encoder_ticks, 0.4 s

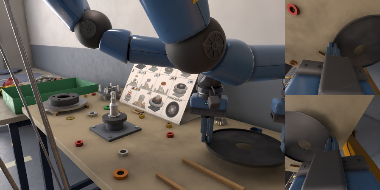R joints 15 24 64 1 -88 -45, 565 -343 51, 0 2 -100, 50 -87 -1, 4. L joints -45 33 50 0 -82 75, 462 -168 51, 0 1 -100, 50 -87 -1, 4. Torso joints 837. Base. Camera -54 -500 341, 62 74 -26, 76 -65 -2
2217,2321,2779,2056,1043,1541,4,1533,2421,2612,2046,1110,2902,4,837,0,0,2048

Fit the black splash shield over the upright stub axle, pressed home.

2218,2318,2787,2054,1042,1534,0,1534,2417,2620,2046,1104,2908,0,837,-61,44,2048
